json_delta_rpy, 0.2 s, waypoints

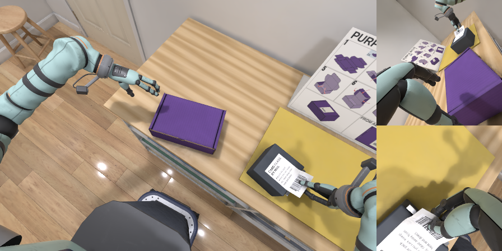R 451 -348 899, 21 67 -71, -22 -67 -71, 0, tips 14 35 104, 23 42 105, 4 44 104. L 484 197 951, 11 -32 -94, -30 89 -34, 79, tips 13 7 104, 17 -84 106, 4 -85 105. Base. Camera 269 -61 1440, 34 16 -93, 44 -90 1

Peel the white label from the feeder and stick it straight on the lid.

{"right": {"position": {"x": 2.5, "y": 8.9, "z": 16.7}, "rotation": {"roll": -0.1, "pitch": -0.2, "yaw": -0.5}, "thumb": {"thumb_x": 0.9, "thumb_y": 20.3, "thumb_z": -9.6}, "index": {"index_x": -5.9, "index_y": -11.2, "index_z": -5.8}, "middle": {"middle_x": -0.4, "middle_y": -4.1, "middle_z": -2.4}}, "left": {"position": {"x": 0.1, "y": -0.3, "z": 0.1}, "rotation": {"roll": 0.0, "pitch": -0.1, "yaw": 0.2}, "grip": 1.00, "thumb": {"thumb_x": 0.0, "thumb_y": 0.8, "thumb_z": 0.2}, "index": {"index_x": 0.2, "index_y": -0.3, "index_z": -0.1}, "middle": {"middle_x": 0.1, "middle_y": 0.3, "middle_z": 0.0}}, "base": {"forward": 0.2, "left": -0.9, "turn_left": 0.0}}
